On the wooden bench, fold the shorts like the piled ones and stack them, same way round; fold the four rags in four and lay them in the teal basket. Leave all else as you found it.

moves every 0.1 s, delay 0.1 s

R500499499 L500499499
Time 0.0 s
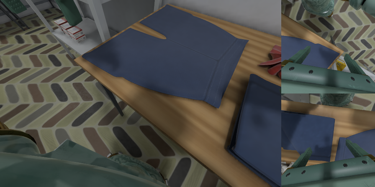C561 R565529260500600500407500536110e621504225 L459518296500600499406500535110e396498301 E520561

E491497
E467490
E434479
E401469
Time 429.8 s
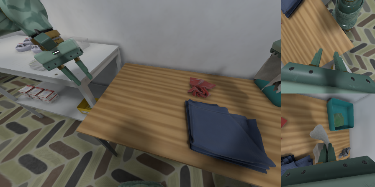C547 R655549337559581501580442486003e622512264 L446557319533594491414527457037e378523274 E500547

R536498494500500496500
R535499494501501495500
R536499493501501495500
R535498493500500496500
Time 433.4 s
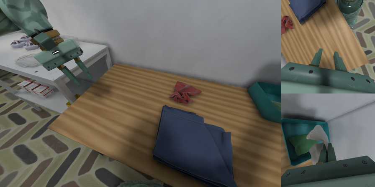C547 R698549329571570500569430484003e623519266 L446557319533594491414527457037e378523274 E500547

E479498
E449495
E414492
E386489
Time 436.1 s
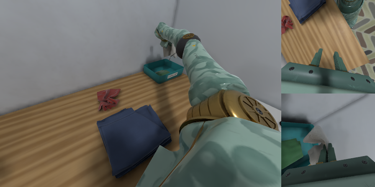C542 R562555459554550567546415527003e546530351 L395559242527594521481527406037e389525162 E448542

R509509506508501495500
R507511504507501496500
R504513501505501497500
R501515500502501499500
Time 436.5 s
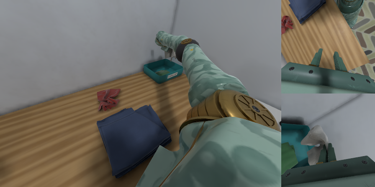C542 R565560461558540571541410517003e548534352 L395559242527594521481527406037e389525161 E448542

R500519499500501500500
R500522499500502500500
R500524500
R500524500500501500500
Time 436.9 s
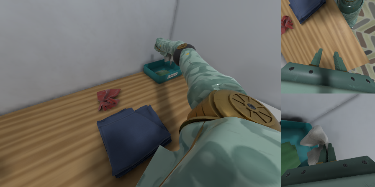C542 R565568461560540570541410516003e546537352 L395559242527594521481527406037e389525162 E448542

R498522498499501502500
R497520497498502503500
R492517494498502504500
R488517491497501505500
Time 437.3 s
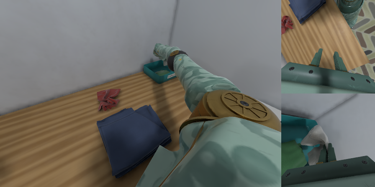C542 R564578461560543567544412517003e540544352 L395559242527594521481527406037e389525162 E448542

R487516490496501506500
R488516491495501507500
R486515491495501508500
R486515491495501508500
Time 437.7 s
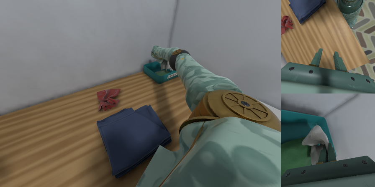C542 R558585457556552564553418521003e543543352 L395559242527594521481527406037e389525162 E448542

R487514490495501508500
R487515491494500508500
R488515491494500509500
R488516491494500510500
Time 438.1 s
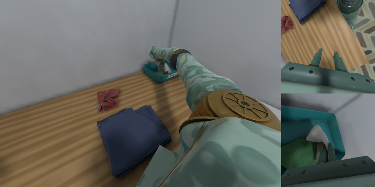C542 R551593453549565558563428528003e544543352 L395559242527594521481527406037e389525162 E448542

R488515491493500510500
R488515491493500510500
R487515491493500511500
R487515491493500511500
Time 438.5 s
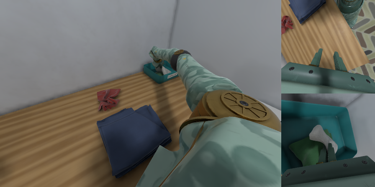C542 R546599449539576552572440534003e544544352 L395559242527594521481527406037e389525162 E448542

R487514491493499511500
R486514491493499511500
R487514490492498511500
R487514490492497511500
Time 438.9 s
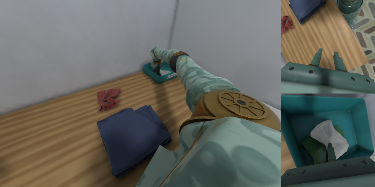C542 R540606446525587543580456541003e543545352 L395559242527594521481527406037e389525162 E448542

R489510493493498510500
R492507495495498508500
R496504496
hold
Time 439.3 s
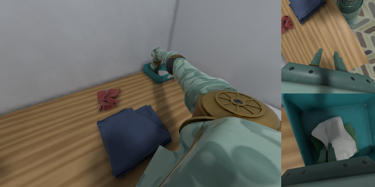C542 R535610443512593536583471547003e541548352 L395559242527594521481527406037e390525162 E448542

hold
R500499500
hold
hold
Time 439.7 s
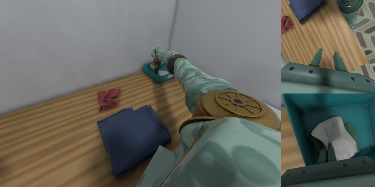C542 R535610443512593536583471547003e540548352 L395559242527594521481527406037e389525162 E448542

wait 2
R499498499499500500510
R499497498499500500521
R498497498
R498497498
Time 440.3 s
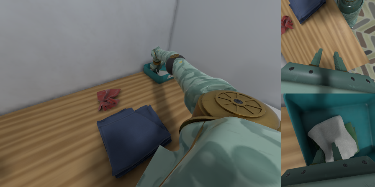C542 R535610442512593535583471547024e541548352 L395559242527594521481527406037e390525162 E448542

hold
R500499499
hold
hold
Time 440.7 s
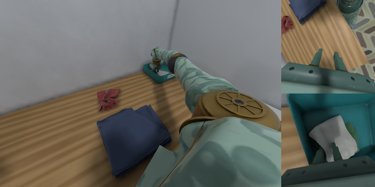C542 R534609442512593535583471547024e541547352 L395559242527594521481527406037e389525162 E448542

R498496498
R496492497
R493488495
R491486493
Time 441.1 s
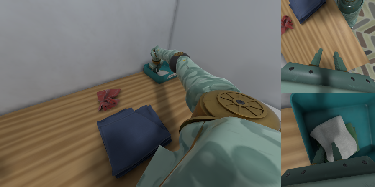C542 R533607441512593535583471547024e543546352 L395559242527594521481527406037e389525162 E448542

R489485492502501498500
R490484491503502496500
R492483493503501496500
R495483495502501496503
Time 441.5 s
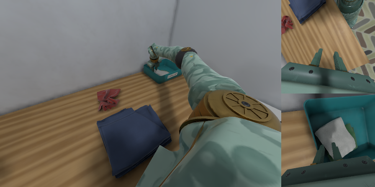C542 R528600438516591538583466545024e550540352 L395559242527594521481527406037e389525162 E448542

R499482496501500497500
R500482498500500498500
R501481498499500498500
R501481499499500497500
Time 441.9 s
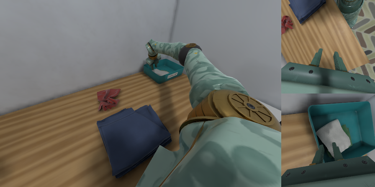C542 R528593437520590540582463544027e551537351 L395559243527594521481527406037e389525162 E448542

R502481499500499497500
R502480499500499498500
R503479499499500498500
R503479499499500497503
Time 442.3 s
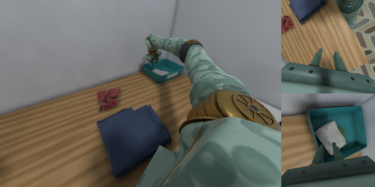C542 R528584437523589539580460545027e550533351 L395559242527594521481527406037e389525162 E448542

R503479500
R504480500500499498500
R504483500500500498500
R503487500500500498500
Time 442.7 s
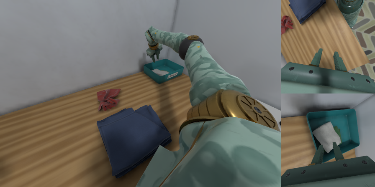C542 R530576437525589538578458546030e550530351 L395559242527594521481527406037e389525162 E448542

hold
hold
hold
R505498493498500501500
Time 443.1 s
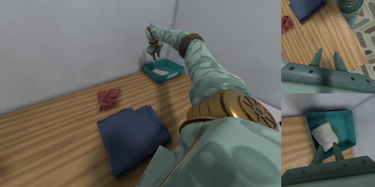C542 R530573437527588538577457546030e549529351 L395559242527594521481527406037e389525162 E448542

R512498486497501502504
R520497478495501502500
R524497473493501502503
R525498470493501503500
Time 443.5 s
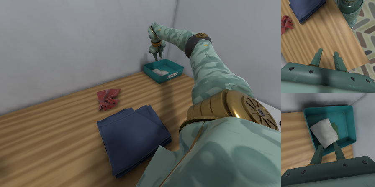C542 R535572431525590535579460547034e557528349 L395559242527594521481527406037e389525162 E448542

R526499469493501503503
R527499470492502503500
R526499471492502503500
R525500470492501503500
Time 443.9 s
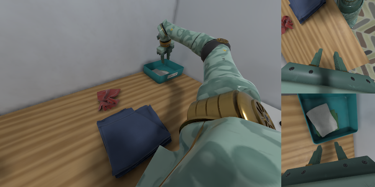C542 R547571417521595523581470550041e575534343 L395559242527594521481527406037e389525162 E448542

R525500471492501503505
R522500476494501502500
R520500479495501501500
R519499481496501501500
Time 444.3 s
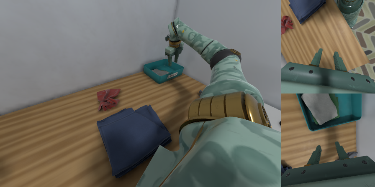C542 R556571407517597515583477551046e582540339 L395559242527594521481527406037e389525162 E448542

R521500478497502502500
R525502474497502502500
R527502472497502503500e526503476 Le499500500
R527504472497502503500e525501474
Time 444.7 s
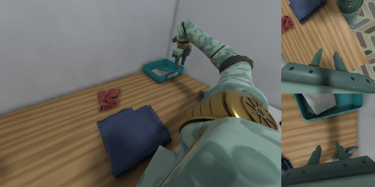C542 R565572397514598511585482550046e591543332 L395559242527594521481527406037e389525162 E448542

R527506471497502503500e526500470
R526507472498502504503e524499470
R527508472498502504500e522499469
R527509472497501503500e520498468
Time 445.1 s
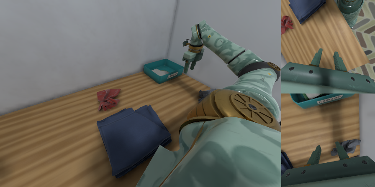C542 R577574385510599507587488548049e602544320 L395559243527594521481527406037e389525162 E448542

R526510472497502503500e518495468
R526511473497502503500e516494468
R527512473498502504500e514498468
R527512473498502504500e512504468
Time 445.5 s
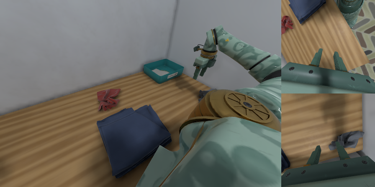C542 R589578373506600504588493547049e610542306 L396559242527594521481527406037e389525162 E448542

R522510478498501503500e508506475
R516508483498501502500
R509505490
hold
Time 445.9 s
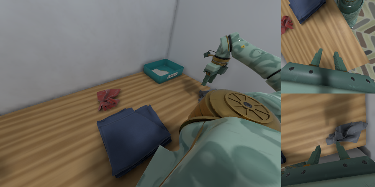C542 R598583364501600501589499545049e614544294 L395559242527594521481527406037e389525162 E448542

hold
hold
hold
R504500500500497500500
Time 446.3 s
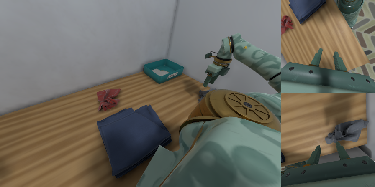C542 R599583363501600501589499545049e615544293 L395559242527594521481527406037e389525162 E448542

R508500501500493500500
R513501501500489500500
R516502501500486500500
R518503502500484500500
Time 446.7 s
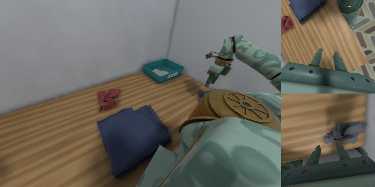C542 R603584363501600501583499556049e615542292 L395559242527594521481527406037e389525162 E448542

R519504502500484500500e500498500
R519505501500485500500e500499500
R518505501500485500500e500498500
R519505502500484500500e500497500
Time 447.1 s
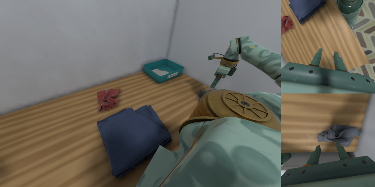C542 R610585364500600501570499572049e615541292 L396559242527594521481527406037e389525162 E448542

R520505502500485499500e500497501
R520505502500485499500
R519505502500485500500
R520506502500484500500
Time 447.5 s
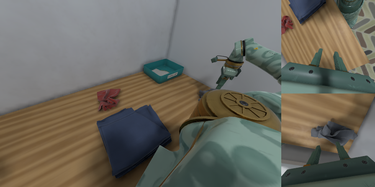C542 R618588365501600501551499586049e615540292 L395559242527594521481527406037e389525162 E448542

R520507503500485500500
R520508503500485500500
R520509503500484500500
R521510502500484499500e498504505
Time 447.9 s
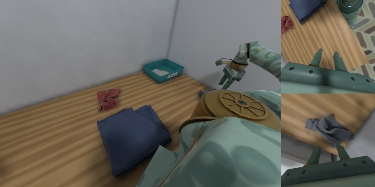C542 R628592367500600501526499596049e614538295 L396559242527594521481527406037e389525162 E448542

R521510502500485499500e498506507
R522510503500485500500
R521511503500485500500
R517509503500488499500
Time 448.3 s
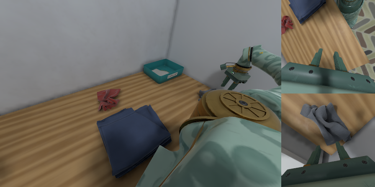C542 R636596368499600501506499600049e613540298 L395559243527594521481527406037e389525162 E448542

R512506502500491499500
R507503501
hold
hold
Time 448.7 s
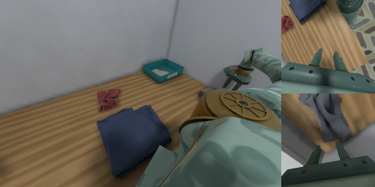C542 R642599369500600501492499600049e612541302 L395559243527594521481527406037e389525162 E448542

hold
R500504500
R500511500
R499517501
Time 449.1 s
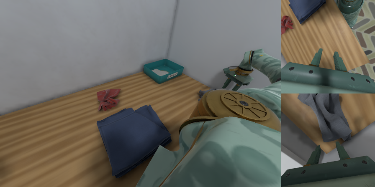C542 R642601369500600501492499600049e612541302 L395559243527594521481527406037e389525162 E448542

R499522501500501500500
R500524501500502500500
R500523501
R499518501501501500500e499514503
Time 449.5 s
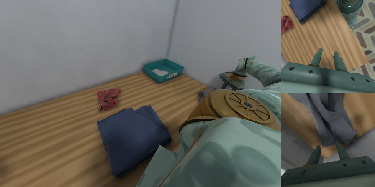C542 R641612369500600501494499600049e611547304 L395559243527594521481527406037e389525162 E448542

R500512501
R500506500500501500500
hold
hold
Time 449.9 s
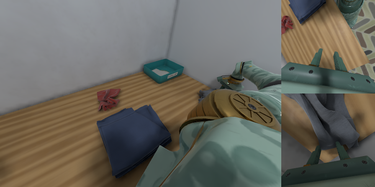C542 R641615370500600501495499600049e610550304 L396559242527594521481527406037e389525162 E448542

hold
R501503499
R501507499
R500508500
R500507500
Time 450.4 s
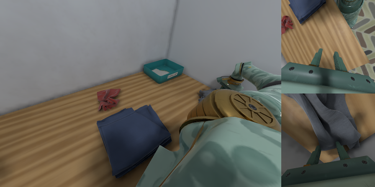C542 R641617370500600501495499600049e610551304 L396559242527594521481527406037e389525162 E448542

R500505500
R500502500500500500497
hold
hold
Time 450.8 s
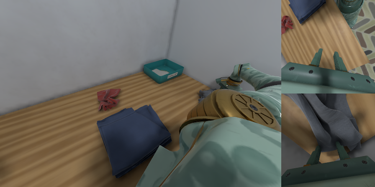C542 R641618370500600501495499600047e610552305 L396559243527594521481527406037e390525162 E448542

hold
hold
R500502500501500501497
R500502500501500501508
R500502500500500500500
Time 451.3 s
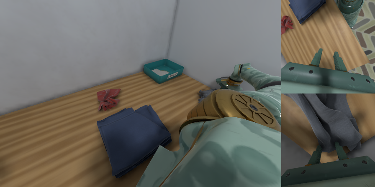C542 R641618370500600501495499600043e610551305 L396559242527594521481527406037e389525162 E448542

hold
R500502500500500500494
hold
hold
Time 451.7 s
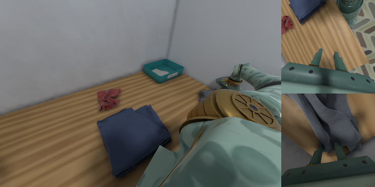C542 R641618370500600501495499600038e610551305 L396559242527594521481527406037e389525162 E448542

hold
hold
hold
hold
hold
hold
hold
hold
hold
hold
hold
hold
hold
hold
hold
hold
hold
hold
hold
hold
hold
hold
hold
hold
hold
hold
hold
hold
hold
hold
hold
hold
hold
hold
hold
hold
hold
hold
hold
hold
hold
hold
hold
hold
hold
hold
hold
R500502500500500500494
hold
R500502500500500500494
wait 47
R501502500501500501493
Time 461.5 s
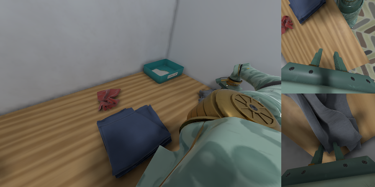C542 R641618370500600501495499600032e610551305 L396559242527594521481527406037e389525162 E448542

hold
hold
hold
R500502500500500500497
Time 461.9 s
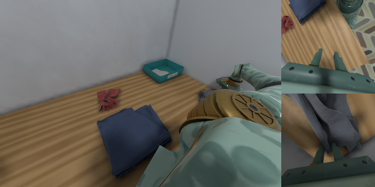C542 R641618370500600502495498600025e610552305 L396559242527594521481527406037e390525162 E448542

hold
hold
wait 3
R501502500500501500490
hold
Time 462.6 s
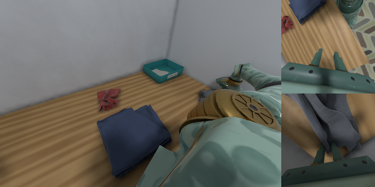C542 R641618370500600501495499600014e610551305 L396559242527594521481527406037e389525162 E448542

R500502500500500500497
hold
R500502499500500500497
hold
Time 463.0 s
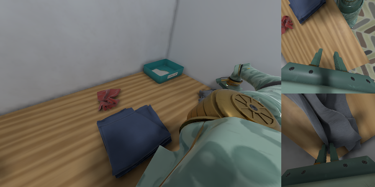C542 R641618370500600501495499600008e610551305 L396559242527594521481527406037e389525162 E448542

R501502500500500500495
hold
hold
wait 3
R501494500
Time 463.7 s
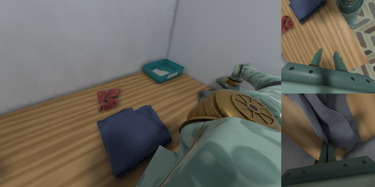C542 R641618370500600501495499600003e610551305 L396559242527594521481527406037e390525162 E448542

R501485499
R501474499
R500466499e503485495
R498464500501501499500
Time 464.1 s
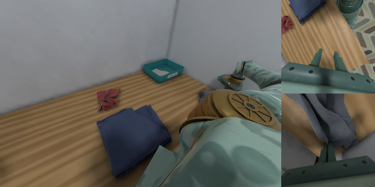C542 R641612370500600501495499600003e611548303 L396559242527594521481527406037e389525162 E448542

R497464500503501498500
R495464500503501497500
R492464499504502497500
R490465499504502498500e504486485
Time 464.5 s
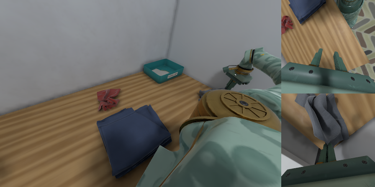C542 R640596370503600505496495600003e613540299 L396559242527594521481527406037e389525162 E448542

R489465500503501498500e502487488
R487465500503501498500e502486491
R486465500503502497500e501485491
R487466500504502497500
